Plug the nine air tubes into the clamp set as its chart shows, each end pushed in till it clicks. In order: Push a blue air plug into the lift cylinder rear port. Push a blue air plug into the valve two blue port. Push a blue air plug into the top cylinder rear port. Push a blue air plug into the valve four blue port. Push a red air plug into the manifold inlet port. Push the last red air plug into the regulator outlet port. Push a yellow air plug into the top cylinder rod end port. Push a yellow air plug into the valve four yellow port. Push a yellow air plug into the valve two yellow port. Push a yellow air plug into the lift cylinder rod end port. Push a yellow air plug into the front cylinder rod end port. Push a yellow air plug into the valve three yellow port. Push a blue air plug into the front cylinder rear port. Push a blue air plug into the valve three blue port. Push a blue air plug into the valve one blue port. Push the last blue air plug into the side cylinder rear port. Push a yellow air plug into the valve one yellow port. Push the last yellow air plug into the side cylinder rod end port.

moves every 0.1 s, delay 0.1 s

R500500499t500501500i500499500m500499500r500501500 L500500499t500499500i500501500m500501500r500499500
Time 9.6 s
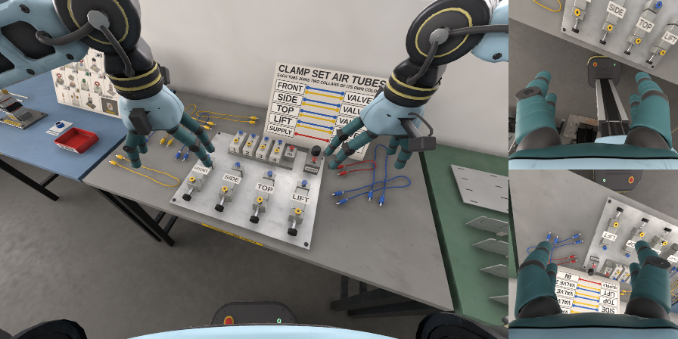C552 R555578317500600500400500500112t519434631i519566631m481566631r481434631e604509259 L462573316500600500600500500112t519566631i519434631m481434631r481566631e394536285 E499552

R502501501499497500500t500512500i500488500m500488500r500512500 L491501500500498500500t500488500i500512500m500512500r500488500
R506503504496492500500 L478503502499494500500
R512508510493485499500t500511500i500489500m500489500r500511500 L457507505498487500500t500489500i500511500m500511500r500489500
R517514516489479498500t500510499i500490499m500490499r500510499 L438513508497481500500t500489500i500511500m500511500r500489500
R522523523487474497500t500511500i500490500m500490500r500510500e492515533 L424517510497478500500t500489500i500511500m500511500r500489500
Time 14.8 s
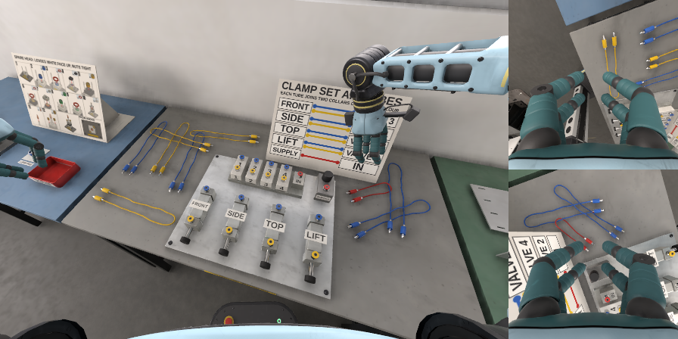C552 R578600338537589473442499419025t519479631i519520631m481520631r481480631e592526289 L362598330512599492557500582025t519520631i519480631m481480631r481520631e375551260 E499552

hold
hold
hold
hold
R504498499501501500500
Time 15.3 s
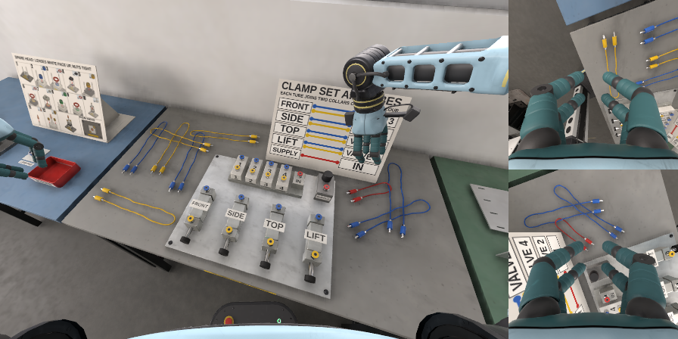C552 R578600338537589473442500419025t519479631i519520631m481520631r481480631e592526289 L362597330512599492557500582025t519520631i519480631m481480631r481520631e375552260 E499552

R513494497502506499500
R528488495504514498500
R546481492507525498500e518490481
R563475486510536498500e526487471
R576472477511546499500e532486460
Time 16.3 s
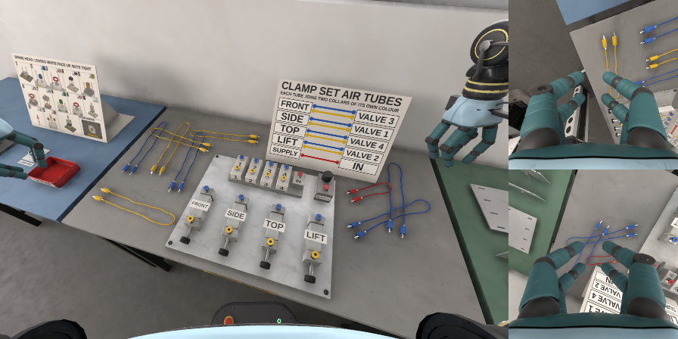C552 R616587323508595470400507497025t519479631i519520631m481520631r481480631e612522264 L362597330512599492557500582025t519520631i519480631m481480631r481520631e375552260 E499552

R521540450494564525500e533550451
R496550462489558529500e526559462
R473554477484549532500e518565476
R453551492481539532500e511567491 Le500499500
R439544504478529531500e505567504
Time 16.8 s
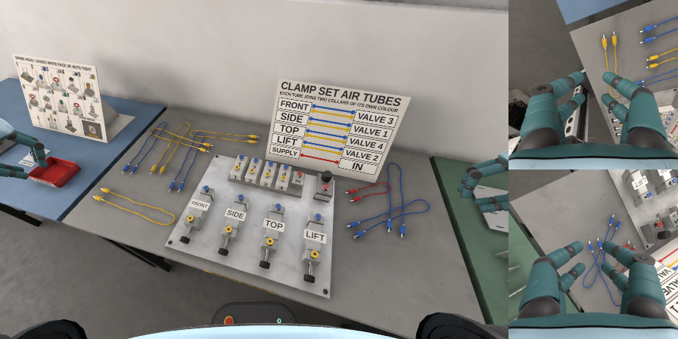C552 R621605305446582483445480581025t519479631i519520631m481520631r481480631e625547243 L362597330512599492557500582025t519520631i519480631m481480631r481520631e375552261 E499552

R432533513478520528500e498561514
R431523517478512524500e493552522
R435514518481506519500e491539527
R444507516484502515500
R456502512488501510500
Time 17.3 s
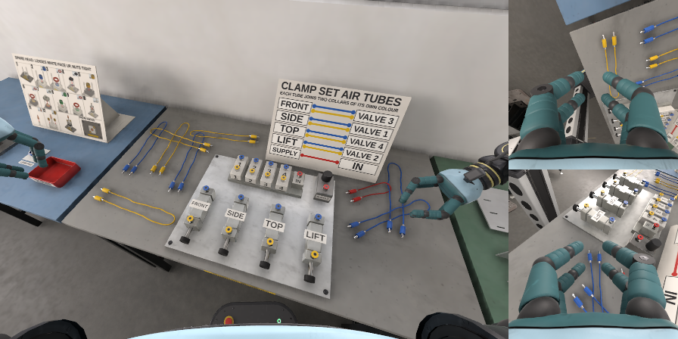C552 R596616309418554480471491595025t519479631i519520631m481520631r481480631e624565248 L362597330512599492557500582025t519520631i519480631m481480631r481520631e375551261 E499552

R470499507492500507500
R484499503
R494499500498500502500
hold
hold
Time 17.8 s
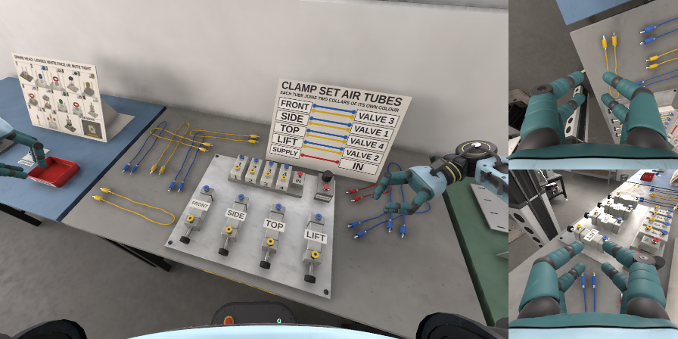C552 R584616313413542475472500596025t519479631i519520631m481520631r481480631e622571254 L362597330512599492557500582025t519520631i519480631m481480631r481520631e375551261 E499552

hold
hold
R500500499
hold
R499500499
hold
hold
R500499499
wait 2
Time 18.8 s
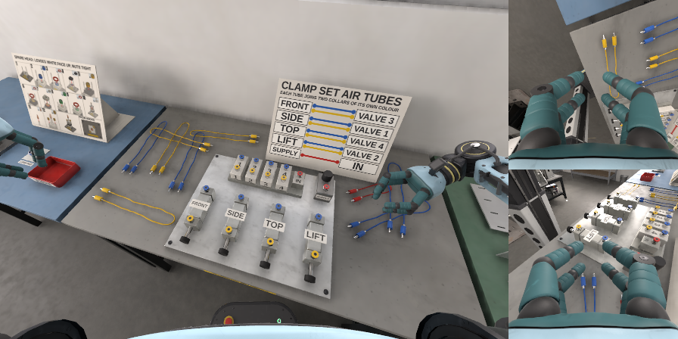C552 R584616313413542475472500596025t519479631i519520631m481520631r481480631e622571254 L362597330512599492557500582025t519520631i519480631m481480631r481520631e375551261 E499552

R500512499t500493500i500508500m500508500r500492500
R500525499
R500540499
R500546499
R500543499501500499500t500499500
R500534499
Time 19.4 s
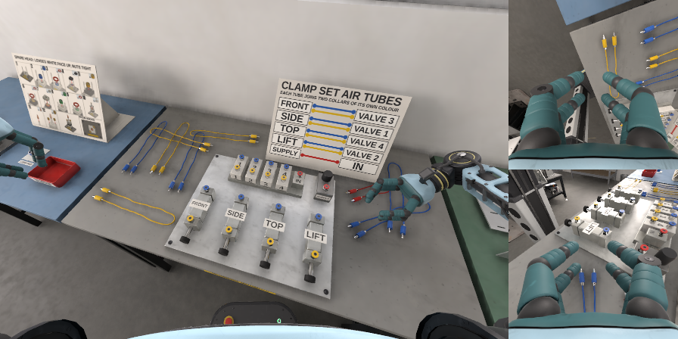C552 R584628313413541475472500596039t519472631i519528631m481528631r481472631e619578257 L362597330512599492557500582025t519520631i519480631m481480631r481520631e375551261 E499552

R500521498
hold
hold
R500500499
hold
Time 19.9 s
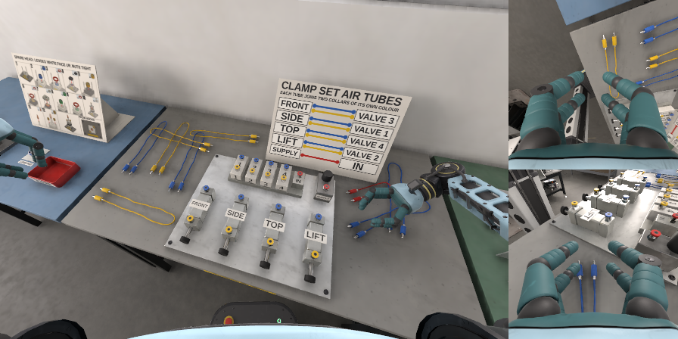C552 R584635313413543475472500596040t519472631i519528631m481528631r481472631e618581258 L362597330512599492557500582025t519520631i519480631m481480631r481520631e375551261 E499552

hold
R501503500t500511500i500489500m500489500r500511500
R502507500500499500500t500508498i500487497m500487497r500513497
R502510500t500504500i500496500m500496500r500504500
R502511500t500503500i500497500m500497500r500503500
R502511500t500512496i500484494m500484494r500516494
R502512500500499500500t500504500i500497500m500497500r500503500
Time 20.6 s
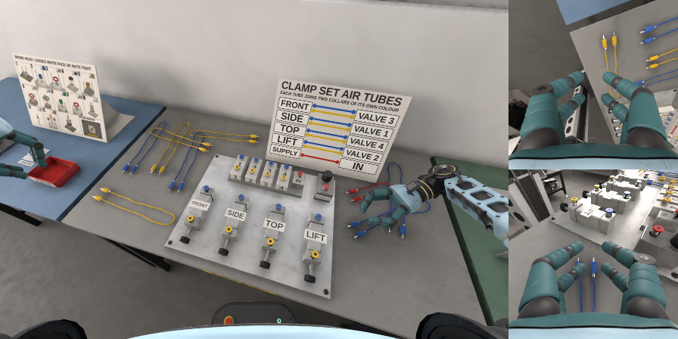C552 R584638314413542474471500596025t519479631i519520631m481520631r481480631e616582260 L362597330512599492557500582025t519520631i519480631m481480631r481520631e375551261 E499552

R502517500t500508498i500487496m500487496r500513496
R501521500t500497502i500504502m500504502r500496502
R500522499t500497501i500505502m500505502r500495502
R500519499
R500513499
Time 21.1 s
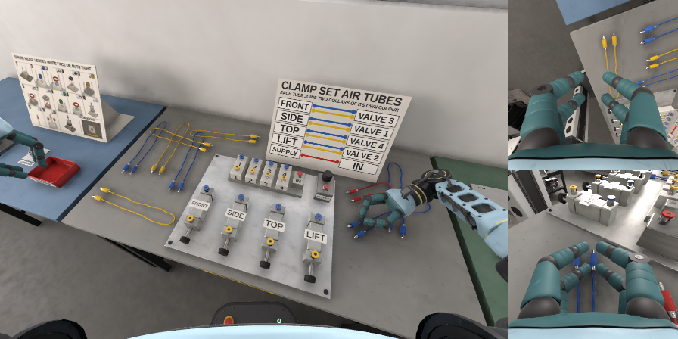C552 R585645314413542473471500596011t519486630i519512629m481512629r481488629e612587264 L362597330512599492557500582025t519520631i519480631m481480631r481520631e375551261 E499552

R500507499t500499501
R498502498
R496500498
R496501497
R496501498
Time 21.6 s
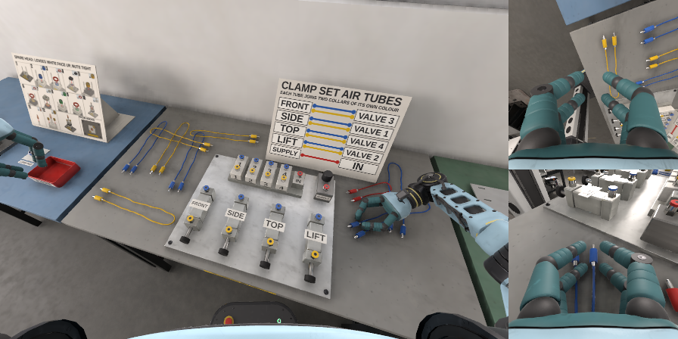C552 R585649314413542473471500596017t519483631i519517631m481516631r481484631e611588265 L362597330512599492557500582025t519520631i519480631m481480631r481520631e375551261 E499552

R498501498m500501501r500499501
hold
hold
Rt500506500i500496501m500496501r500504501
Ri500496500m500495500
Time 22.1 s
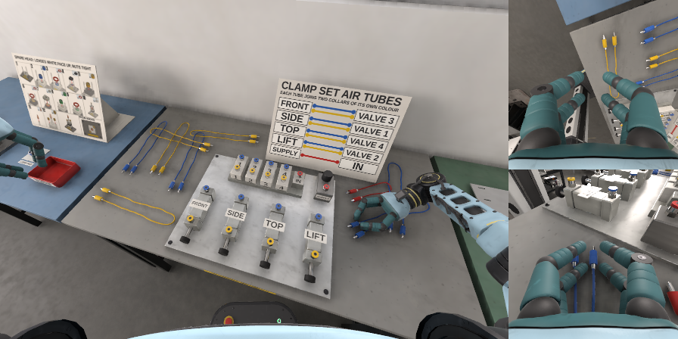C552 R584649314413543474471500596017t519483631i519517631m481516631r481484631e611588265 L362597330512599492557500582025t519520631i519480631m481480631r481520631e375551261 E499552

Rt500506500i500496500m500495500r500505500
Rt500506500i500495500m500493500r500507500
Rt500506500i500495500m500494500r500507499
Rt500506499i500495500m500494499r500507499
Rt500506500i500495500m500493500r500508499
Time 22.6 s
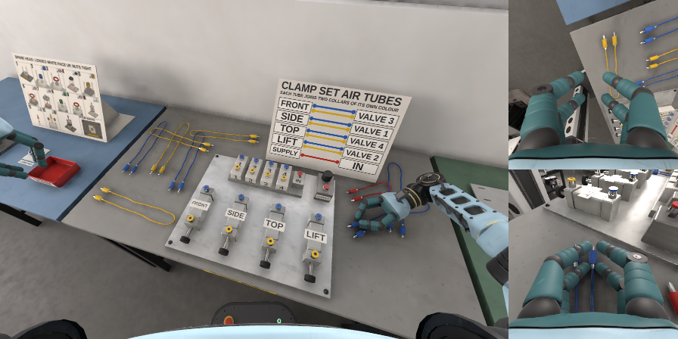C552 R584649314413542473471500596003t519492632i519511631m481510632r481487632e611588265 L362597330512599492557500582025t519520631i519480631m481480631r481520631e375551261 E499552

Rt500506500i500495500r500507499
R500501499i500494500m500494500r500507499
R500497499i500493499m500493499r500508499
R499491498i500492498m500497498r500504498
R499483498t500506498i500493497m500492497r500508497
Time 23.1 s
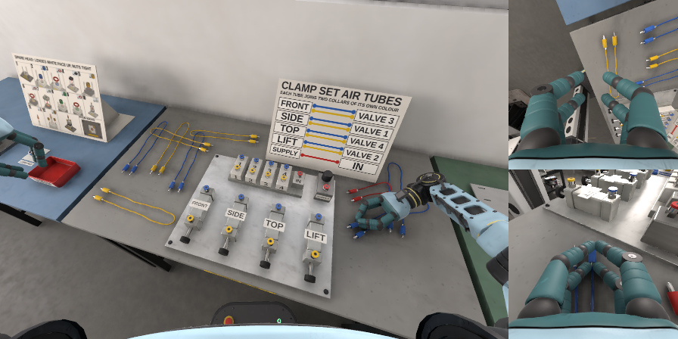C552 R584648314413543473471500596000t519496633i519508633m481507633r481490634e612587264 L362597330512599492557500582025t519520631i519480631m481480631r481520631e375551261 E499552

R500477498t500510495i500487494m500486493r500515493
R500480499t500514492i500480489m500479489r500521489
Rt500516491i500476487m500476487r500525487
hold
Rm500476487r500525487
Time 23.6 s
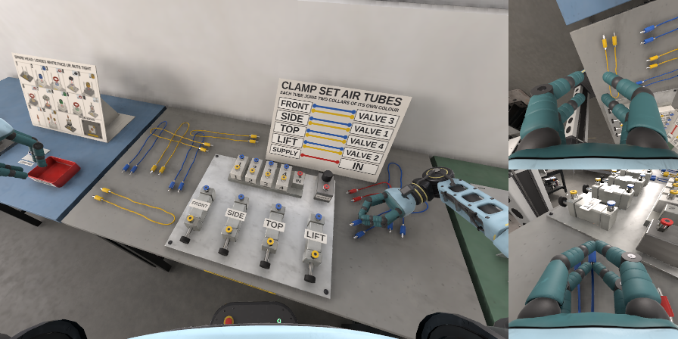C552 R583642313414543473471500596000t519498632i519508633m481506633r481490633e615584261 L362597330512599492557500582025t519520631i519480631m481480631r481520631e375551261 E499552

hold
hold
hold
hold
hold
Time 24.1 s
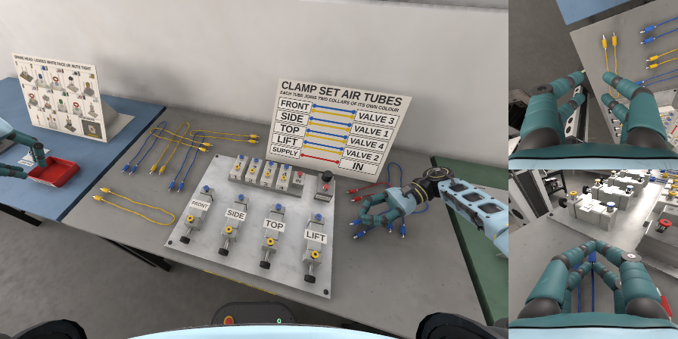C552 R583642313413542473471500596000t519498632i519508633m481506633r481490633e615584261 L362597330512599492557500582025t519520631i519480631m481480631r481520631e375551261 E499552

hold
hold
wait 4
R501491499
R500481499
R499461499
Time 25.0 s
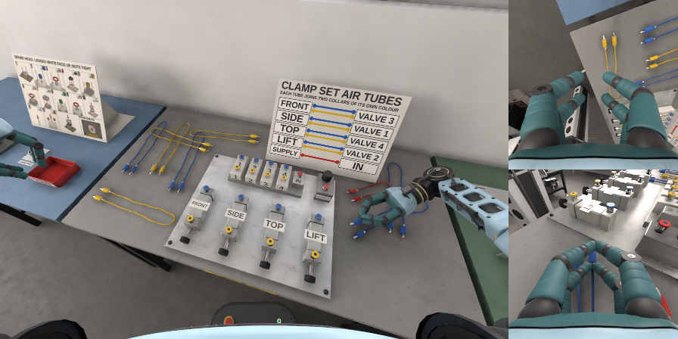C552 R583640313413542473471500596000t519498632i519508633m481506633r481490633e615584261 L362597330512599492557500582025t519520631i519480631m481480631r481520631e375551260 E499552

R497447498500498499500
R494444498501492496500
R491452498503484493500
R490465498505478491500
R490475499506476490500
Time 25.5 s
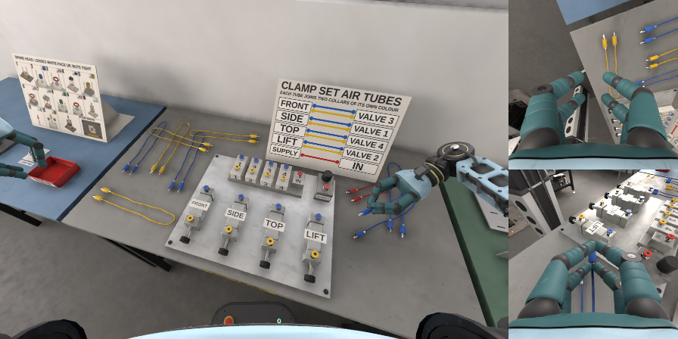C552 R581621313419548466461500592000t519498632i519508633m481506633r481490633e620575258 L362597330512599492557500582025t519520631i519480631m481480631r481520631e375551261 E499552

R490482498507475489500
R489485498508475490500e492495521
R490487496509474490500e494488520
R490487496509474491500e494486520
R490488496510475491500e495485518
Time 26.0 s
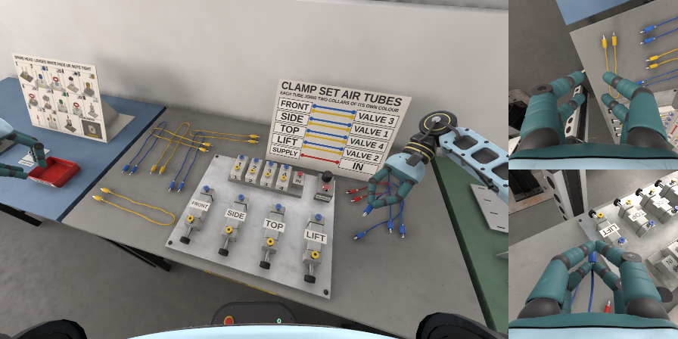C552 R577615312447565445428499569000t519498632i519508633m481506632r481490633e617572266 L362597330512599492557500582025t519520631i519480631m481480631r481520631e375551260 E499552

R489489496511475492500e496484515
R489489496511475493500e496482514
R489490496512475494500e496482513
R489490496512475495500e496485511
R489492495513475496500e497485509
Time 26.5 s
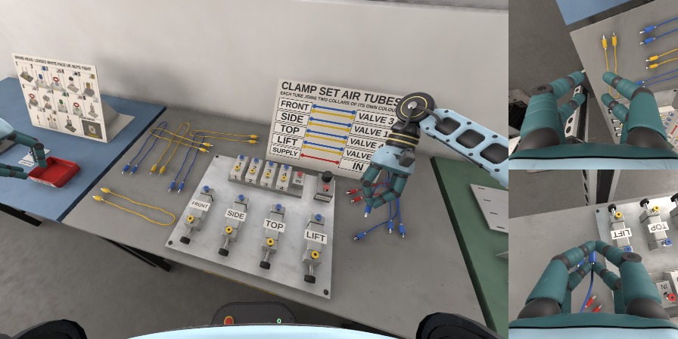C552 R574611311472577442410499543000t519498632i519508633m481506632r481490633e616566271 L362597330512599492557500582025t519520631i519480631m481480631r481520631e375551260 E499552

R490492495513475496500e497487508
R490493495513475497500
R490493496513475498500
R490494496513475500500
R490495496513474501500
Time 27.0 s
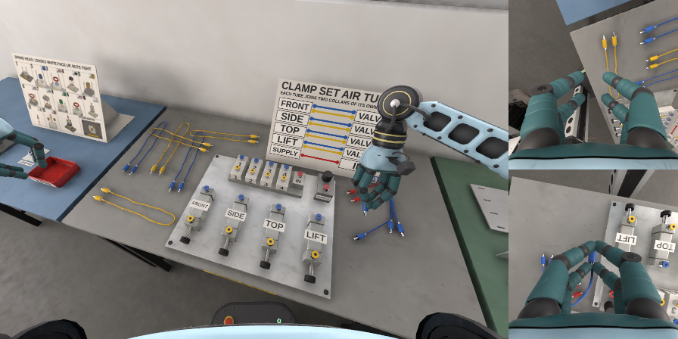C552 R569608310498589454400500504000t519498632i519508633m481506632r481490633e616561273 L362597330512599492557500582025t519520631i519480631m481480631r481520631e375551260 E499552

R490495496513475501500
R490496496513475502500
R491497496513475503500
R491498497512475505500
R492498497512475506500
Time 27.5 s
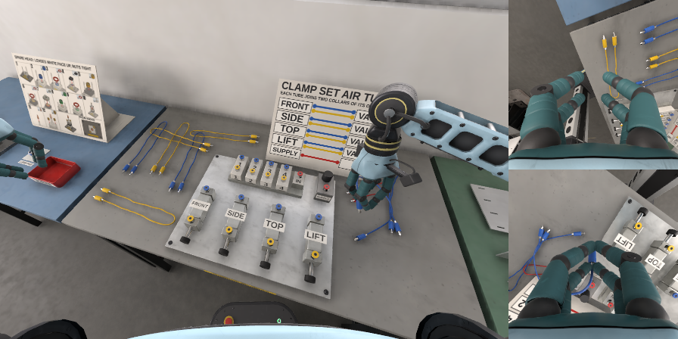C552 R566607309509595471404500471000t519498632i519508633m481506632r481490633e616560273 L362597330512599492557500582025t519520631i519480631m481480631r481520631e375551260 E499552

R492498498512475507500
R492499499512475507500
R493500499511475507500
R493500499510475508500
R493501500509475509500
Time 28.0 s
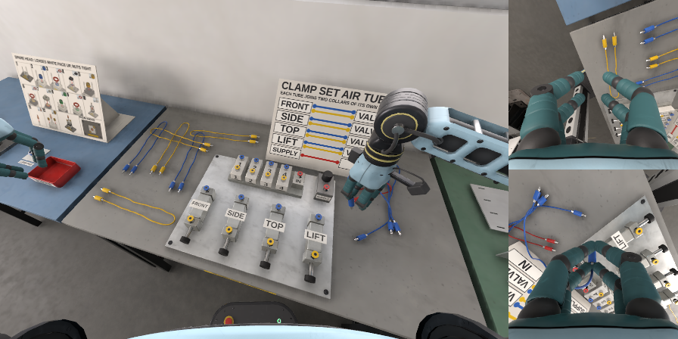C552 R562607310506600492424500436000t519498632i519508633m481506632r481490633e619559268 L362597330512599492557500582025t519520631i519480631m481480631r481520631e375551261 E499552

R493501501509475510500
R494501502508475511500
R495502502508474512500
R495502502507474512500
R495503502506475513500
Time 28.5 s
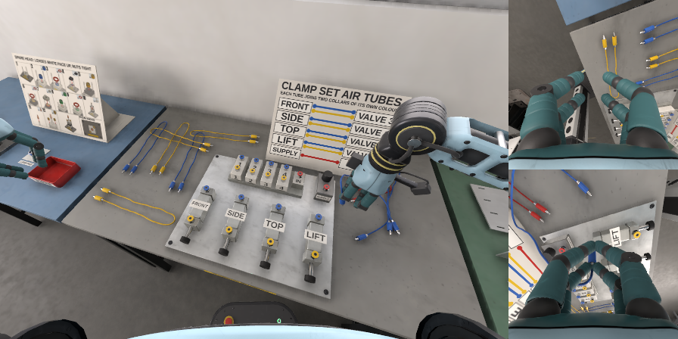C552 R559607311493600503449499414000t519498632i519508633m481506632r481490633e621559262 L362597330512599492557500582025t519520631i519480631m481480631r481520631e375551261 E499552

R495503502505475513500
R496504502505475513500
R496504502504475513500
R496505502503475513500
R495506503501475514500
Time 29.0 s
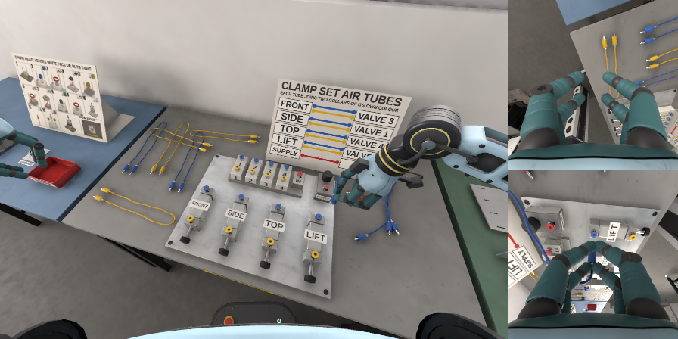C552 R556609312472596503487499401000t519498632i519508633m481505632r481490633e624558255 L362597330512599492557500582025t519520631i519480631m481480631r481520631e375551261 E499552

R494509503500476513500m500477487
R494515502500481511500
R494522501500486508500
R496525500
R498523499
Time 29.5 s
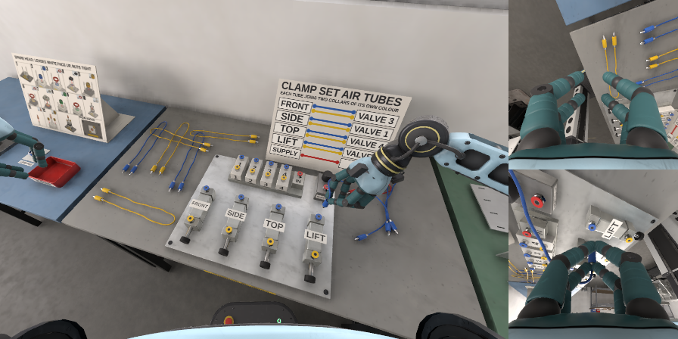C552 R553615313459591494512499401000t519498632i519508633m481505632r481490633e623560256 L362597330512599492557500582025t519520631i519480631m481480631r481520631e375551261 E499552

R500515499
hold
R501502499
hold
hold
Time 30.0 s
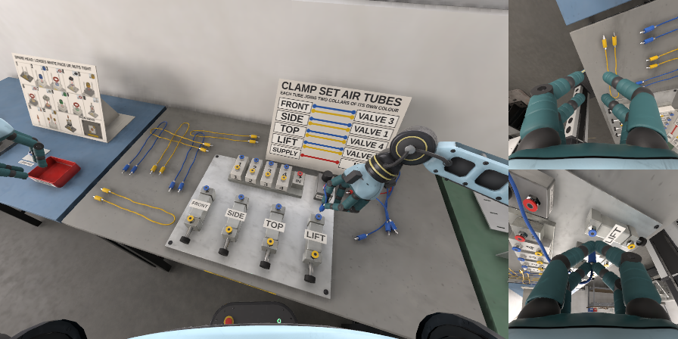C552 R553620313458591494514499401000t519498632i519508633m481505632r481490633e623562257 L362597330512599492557500582025t519520631i519480631m481480631r481520631e375551261 E499552

hold
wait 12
R502507498500500499500
R503514498499500498500
R503518498
R502517499
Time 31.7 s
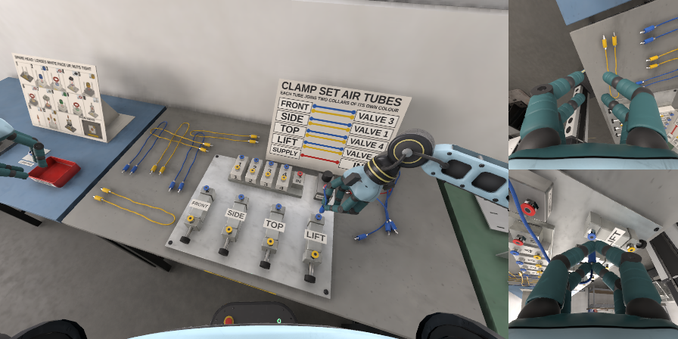C552 R553623313460591493514498401000t519498632i519508633m481505632r481490633e623563257 L362597330512599492557500582025t519520631i519480631m481480631r481520631e375551261 E499552

R501514499
R501511498
R501509498
R501507499
R500505499
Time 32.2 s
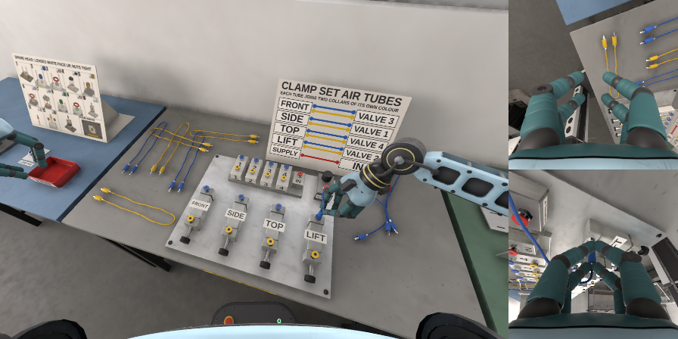C552 R553628313460591493514498401000t519498632i519508633m481505632r481490633e622564258 L362597330512599492557500582025t519520631i519480631m481480631r481520631e375551261 E499552

hold
hold
hold
hold
hold
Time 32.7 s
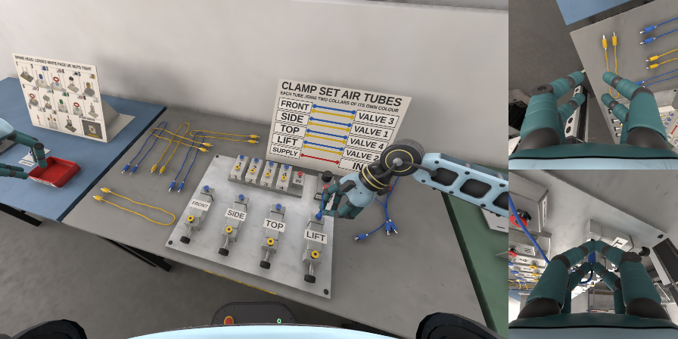C552 R553629313460591493514498401000t519498632i519508633m481505632r481490633e622565258 L362597330512599492557500582025t519520631i519480631m481480631r481520631e375551261 E499552

R501501499
R501504499t500522486i500467477m500467477r500535477
R501509499t500526483i500462472m500463472r500538472
R501514499t500522486i500466477m500468477r500533478
R501517499t500521487i500467479m500469479r500532479
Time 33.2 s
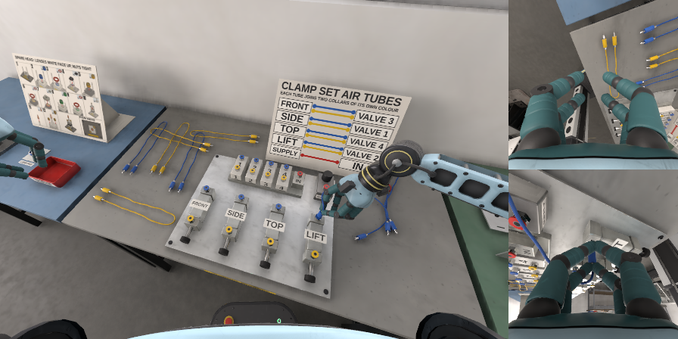C552 R553630313460591493514498401000t519498632i519507632m481504632r481492632e622565259 L362597330512599492557500582025t519520631i519480631m481480631r481520631e375551261 E499552

R501517499500500499500t500522486i500466477m500468477r500533478
R501514499t500523485i500465476m500467476r500534476
R501511499i500465475m500466476r500535476
R501505499t500524485i500464474m500465475r500536475
R501502499t500521486i500467477m500469478r500533478
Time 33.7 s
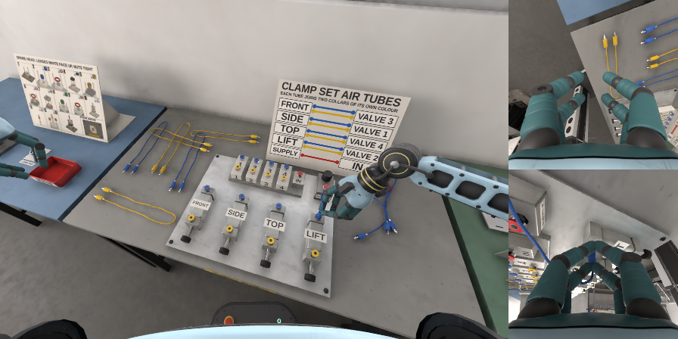C552 R554631314459591493514499401000t519498631i519508632m481504631r481492632e623566260 L362598331512599492557500582025t519520631i519480631m481480631r481520631e376551262 E499552

R501501499t500507494i500482489m500485490r500518490
Rt500491499i500502497m500505498r500498498
Rt500485500i500510499m500513500r500491499
Ri500510500m500514500r500489500
Rm500513501r500490500
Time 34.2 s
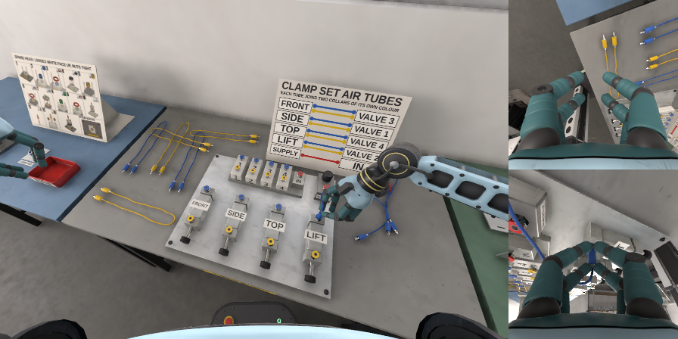C552 R553631313460591493514498401007t519488631i519511630m481511631r481488631e622565258 L362597330512599492557500582025t519520631i519480631m481480631r481520631e375551261 E499552

Rm500505500r500493500
Rm500501500r500497500
Rm500498500r500499500
hold
Rr500501500
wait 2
R504487500t500498500i500502500m500502500r500499500
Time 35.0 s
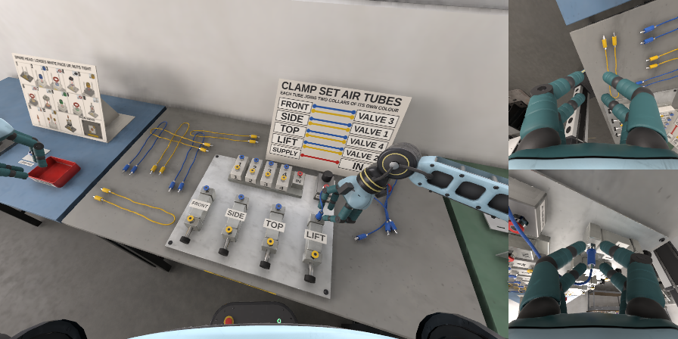C552 R553631313461592493514498401018t519483631i519517631m481517631r481482631e622565259 L362597330512599492557500582025t519520631i519480631m481480631r481520631e375551261 E499552

R508473500500501499500
R513461499501507496500
R516459496501514493500t500498500i500503500m500503500r500498500
R514465494500522489500m500502500
R511474493499526487500
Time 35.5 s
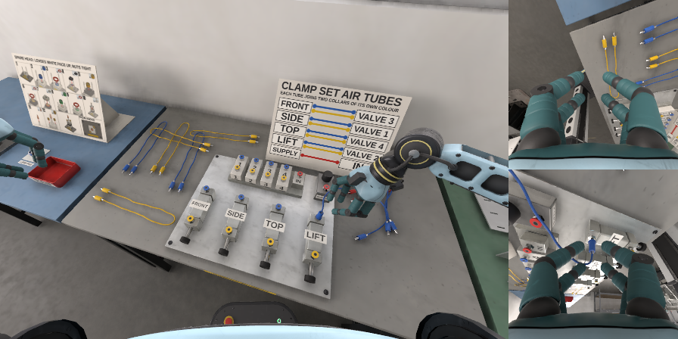C552 R557620313465594497504499400023t519480631i519519631m481520631r481480631e624561255 L362597330512599492557500582025t519520631i519480631m481480631r481520631e375551260 E499552

R509482493498529485500
R508487493497530485500
R508489493496530485500
R508490493494530485500
R508491492493529486500e494499519
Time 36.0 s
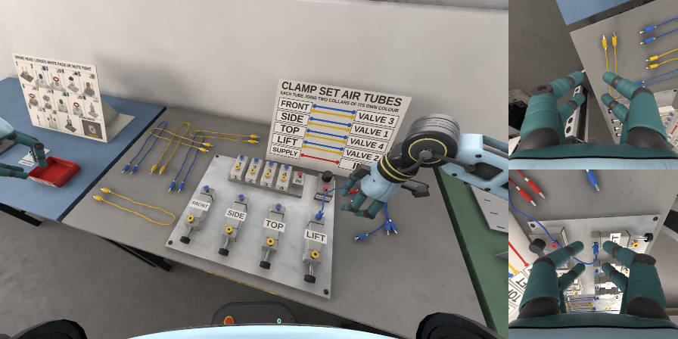C552 R561612310485599504463498407025t519479631i519521631m481521631r481480631e624559254 L362597330512599492557500582025t519520631i519480631m481480631r481520631e375551261 E499552

R508492492492529486500e493499521
R508493493491529487500e492502521
R509493494490530487500e492504521
R509495494489530489500e491504520
R510496494488530490500e491504518
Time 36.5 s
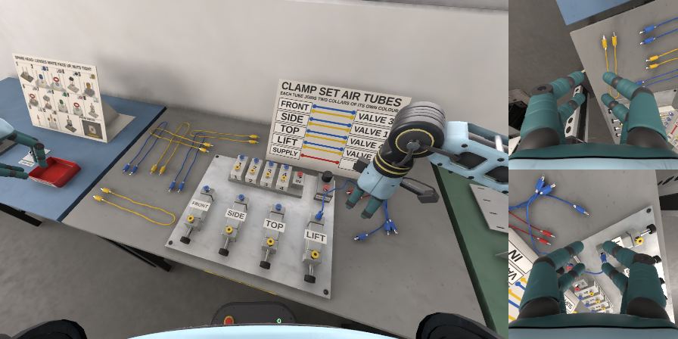C552 R566609307505600492424499435025t519479631i519521631m481521631r481480631e621560263 L362598330512599492557500582025t519520631i519480631m481480631r481520631e375551261 E499552

R510498494487529491500e493503515
R511498495486529492500
R511500496486529493500
R512501496485529494500
R512503497485530495500
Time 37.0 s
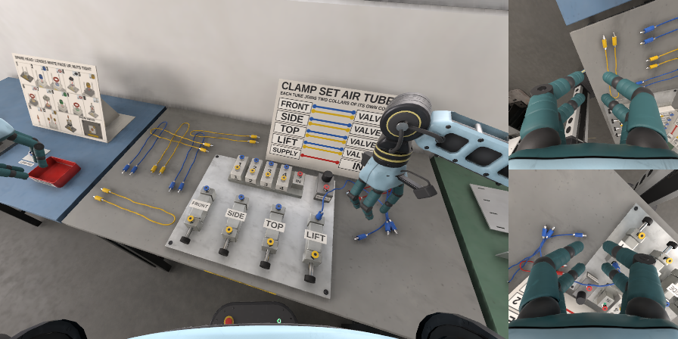C552 R569609305508596472405499468025t519479631i519521631m481521631r481480631e619561267 L362598330512599492557500582025t519520631i519480631m481480631r481520631e375551260 E499552

R513504497485530497500
R513506498485530498500
R513507498485529500500
R513509498485529501500
R514510498485529502500
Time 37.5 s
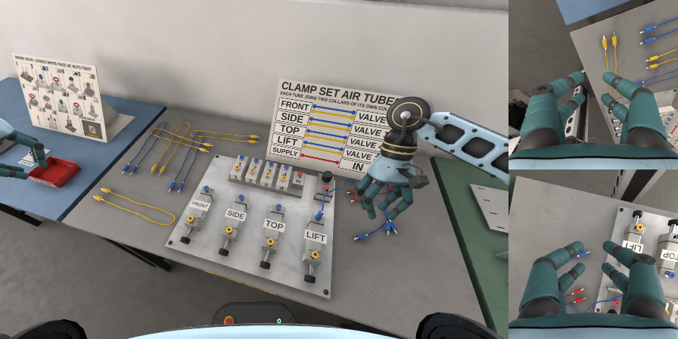C552 R574611304494587450401499511025t519479631i519521631m481521631r481480631e619562267 L362598330512599492557500582025t519520631i519480631m481480631r481520631e375551260 E499552

R514511498485529504500
R514512499485530505500
R513514499486530506500
R513515499487530507500
R513515499488529509500
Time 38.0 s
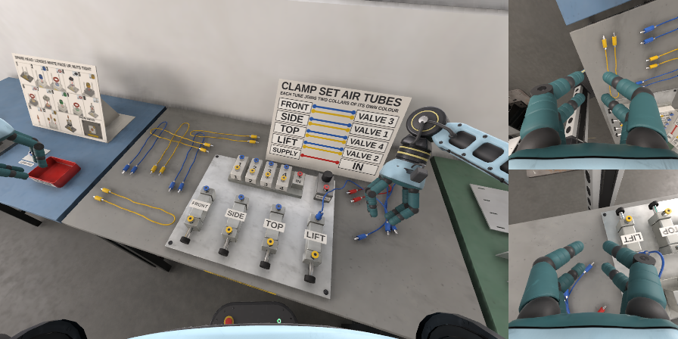C552 R579616303461571442417500555025t519479631i519521631m481521631r481480631e621564263 L362597330512599492557500582025t519520631i519480631m481480631r481520631e375551260 E499552

R513516499489529510500
R513516499489529511500
R512517499490530511500
R511518498491530512500
R511520498493529512500
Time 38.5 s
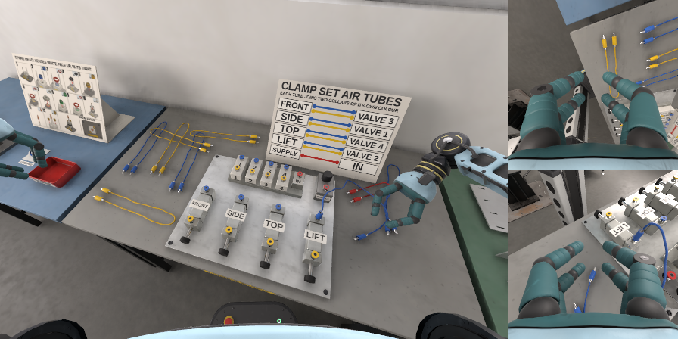C552 R583622304429554455447500585025t519479631i519521631m481521631r481480631e623566256 L362597330512599492557500582025t519520631i519480631m481480631r481520631e375551260 E499552

R510525497494525511500
R509528497496520509500
R506530498498512506500
R504528498
R501520498
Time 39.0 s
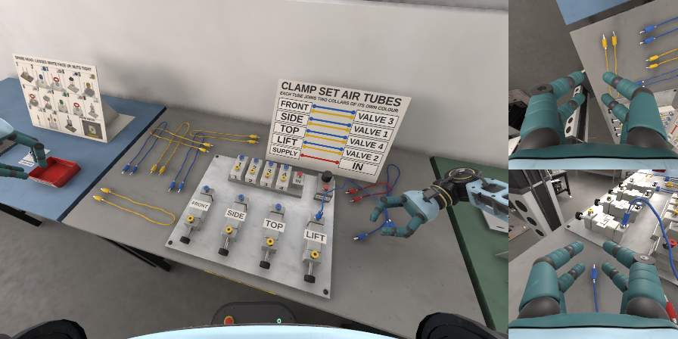C552 R586632304413542473470500595025t519479631i519521631m481521631r481480631e623568254 L362597330512599492557500582025t519520631i519480631m481480631r481520631e375551261 E499552

hold
hold
R500500499
hold
hold
R499511500500501500500t500503499i500496499m500496499r500503499
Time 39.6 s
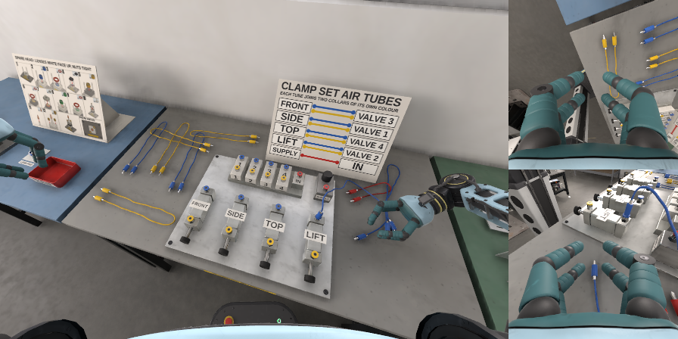C552 R586636303413542473471500596025t519479631i519521631m481521631r481480631e622570255 L362597330512599492557500582025t519520631i519480631m481480631r481520631e375551261 E499552

R499522499500502500500t500510497i500485495m500486495r500513496
R499529499t500504499i500495499m500495499r500504499
R499529499t500510497i500485495m500485495r500515495
R500525499500500499500t500500501i500500501m500500501r500500501
R500520499t500497501i500505502m500505502r500496502
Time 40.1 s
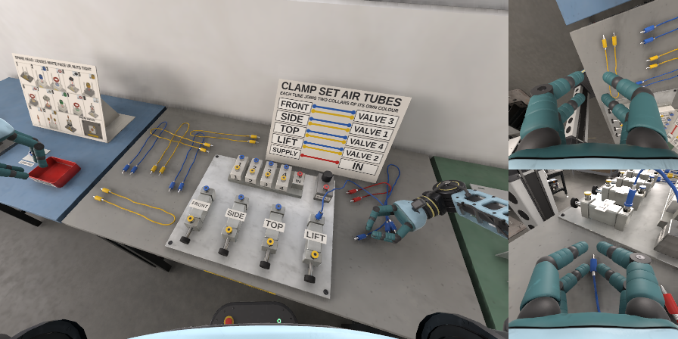C552 R586644304413542475472500596009t519486629i519512629m481512629r481487629e620575258 L362597330512599492557500582025t519520631i519480631m481480631r481520631e375551261 E499552

R500513499t500494502
R500508498
Rm500503501r500497501
Rm500502501r500498501
R500501499m500502501
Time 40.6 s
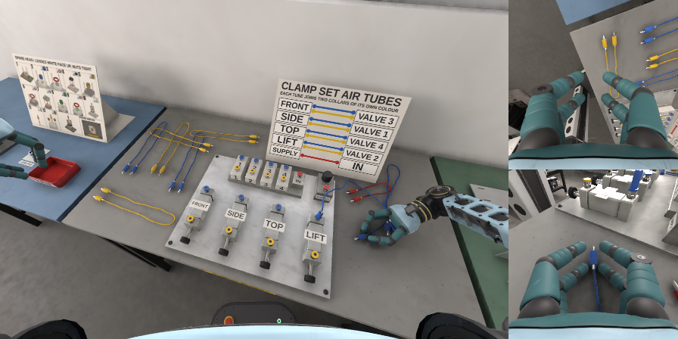C552 R586649304413542475472500596017t519483631i519516631m481515630r481485630e618578260 L362598330512599492557500582025t519520631i519480631m481480631r481520631e375551261 E499552

Rr500497501
Rm500503501
Rr500496501
Rt500504500i500496500m500497501r500503501
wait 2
Rt500504500i500496500m500495500r500505500
Rt500504501i500496501m500494500r500506500
